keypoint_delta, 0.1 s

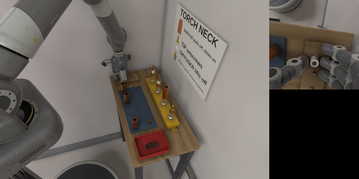R -104 717 778, 0 100 -1, -35 1 94, 24, tips 0 -24 176, 30 22 178, 0 23 178, -30 23 178. Base. Camera 1611, -2 73 69, 100 3 0

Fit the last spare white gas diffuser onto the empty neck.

R500501500497499509503499492t500505500i500495500m500494500r500495500 B500500500
